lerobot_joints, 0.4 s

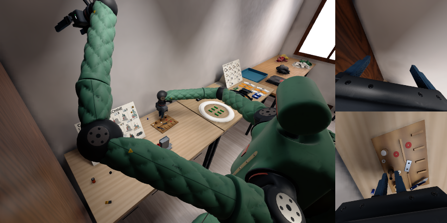R joints 64 57 -71 95 -104 88 -34, 804 -413 63, 0 0 -100, -94 34 0, 20. L joints 109 18 -67 71 42 -90 37, 1009 75 789, 87 18 -47, 7 -97 -24, 110. Torso joints 748. Base. Camera 297 570 950, 33 -73 -60, -89 -46 6
{"right_j1.pos": 63.8, "right_j2.pos": 56.7, "right_j3.pos": -70.6, "right_j4.pos": 95.0, "right_j5.pos": -104.4, "right_j6.pos": 87.8, "right_j7.pos": -33.9, "right_grip.pos": 18, "left_j1.pos": 108.7, "left_j2.pos": 18.3, "left_j3.pos": -66.7, "left_j4.pos": 70.6, "left_j5.pos": 42.2, "left_j6.pos": -89.6, "left_j7.pos": 37.0, "left_grip.pos": 100, "t1.pos": 748.4, "forward.pos": 0.0, "left.pos": 0.0, "turn_left.pos": 0.0}

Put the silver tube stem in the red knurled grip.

{"right_j1.pos": 63.6, "right_j2.pos": 56.9, "right_j3.pos": -70.6, "right_j4.pos": 95.2, "right_j5.pos": -104.8, "right_j6.pos": 87.4, "right_j7.pos": -33.9, "right_grip.pos": 0, "left_j1.pos": 108.7, "left_j2.pos": 18.3, "left_j3.pos": -66.7, "left_j4.pos": 70.6, "left_j5.pos": 42.2, "left_j6.pos": -89.6, "left_j7.pos": 37.0, "left_grip.pos": 100, "t1.pos": 748.3, "forward.pos": 0.0, "left.pos": 0.1, "turn_left.pos": 0.0}
